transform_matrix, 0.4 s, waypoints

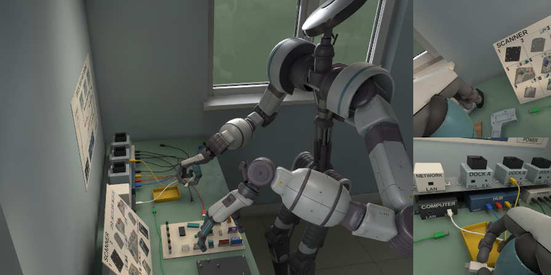R 457 -321 813, 30 26 -92, 58 -81 -4, 0, tips 24 42 133, 32 69 136, 9 56 79. L 604 273 1052, 0 0 -100, -100 0 0, 119, tips 21 13 152, 30 -130 154, 6 -130 154. Base. Camera 1069 1059 1911, -40 -78 -49, -89 46 1
right matrix: 0.755 0.581 0.304 0.457 0.522 -0.813 0.258 -0.321 0.397 -0.036 -0.917 0.813; gripper: 0.000; thumb: 0.024 0.042 0.133; index: 0.032 0.069 0.136; middle: 0.009 0.056 0.079
left matrix: 0.000 -1.000 0.000 0.604 -1.000 0.000 0.000 0.273 0.000 0.000 -1.000 1.052; gripper: 0.119; thumb: 0.021 0.013 0.152; index: 0.030 -0.130 0.154; middle: 0.006 -0.130 0.154
base: 0.000 0.000 0.000

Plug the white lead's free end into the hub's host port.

right matrix: 0.915 0.143 0.376 0.502 0.125 -0.989 0.073 -0.356 0.383 -0.020 -0.924 0.815; thumb: 0.026 0.055 0.126; index: 0.030 0.056 0.127
left matrix: 0.000 -1.000 0.000 0.604 -1.000 0.000 0.000 0.273 0.000 0.000 -1.000 1.051
base: 0.000 0.000 0.001
